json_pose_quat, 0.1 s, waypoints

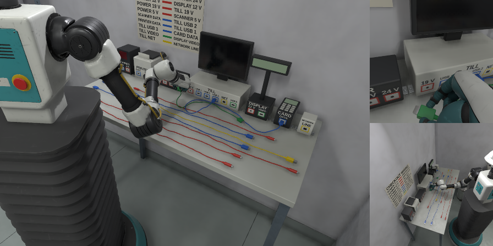R 486 -418 71, 47 18 -87, 36 -93 0, 7, tips 16 31 124, 16 61 126, 7 45 63, -10 43 56, -22 42 51. Base. Camera -674 -466 695, 81 1 -59, 3 -100 3
{"arm": {"position": [0.486, -0.418, 0.071], "rotation": [0.047, -0.950, -0.177, -0.255], "gripper": 0.007, "thumb": [0.016, 0.031, 0.124], "index": [0.016, 0.061, 0.126], "middle": [0.007, 0.045, 0.063], "ring": [-0.010, 0.043, 0.056], "little": [-0.022, 0.042, 0.051]}, "base": [0.000, 0.000, 0.000]}

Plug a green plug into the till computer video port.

{"arm": {"position": [0.449, -0.479, 0.071], "rotation": [0.018, -0.965, -0.065, -0.255], "gripper": 0.000, "thumb": [0.016, 0.039, 0.122], "index": [0.017, 0.053, 0.124], "little": [-0.021, 0.041, 0.051]}}
